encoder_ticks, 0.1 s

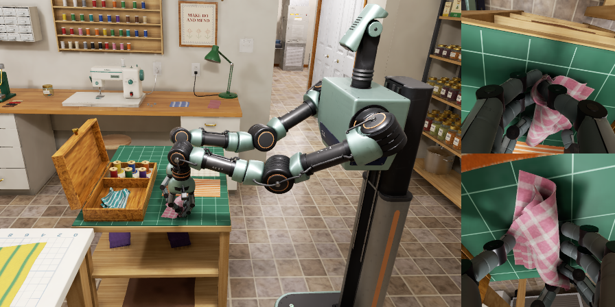R joints 54 -15 45 7 -94 -160, 662 -30 887, 5 28 -96, -99 14 -1, 50, tips 0 -34 145, 12 33 147, -12 33 147. L joints 51 -17 50 -4 -101 -161, 639 48 887, 0 -12 -99, 99 11 -1, 0, tips 0 7 146, 12 -4 148, -12 -4 146. Torso joints 700. Base. Camera 570 1143 1582, -8 -92 -40, -100 7 3
2659,1881,2564,2122,980,229,50,0,-34,145,12,33,147,-12,33,147,2633,1852,2619,2000,898,213,0,0,7,146,12,-4,148,-12,-4,146,700,0,0,2048

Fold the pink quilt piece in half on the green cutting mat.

2661,1882,2577,2123,967,231,50,0,-34,145,12,33,147,-12,33,147,2633,1852,2620,2000,898,213,0,0,-8,139,12,10,141,-12,6,142,700,0,0,2048
